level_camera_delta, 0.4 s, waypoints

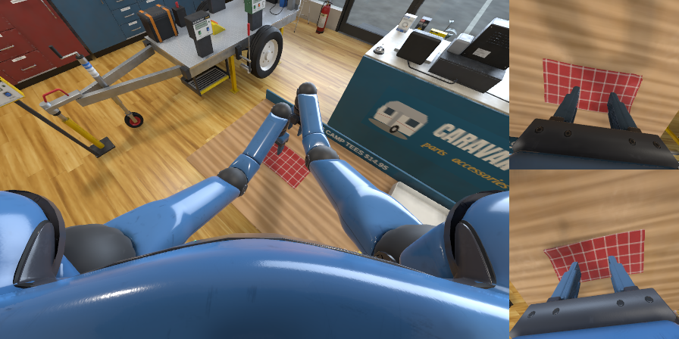R 210 681 596, 0 100 0, 71 0 -70, 52. L 99 682 481, 0 100 0, -71 0 70, 52. Base. Head 0 62. Camera 873, 0 88 47, 100 0 0

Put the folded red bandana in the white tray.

R501598500500500500500 L501598500500500500500 B500500500
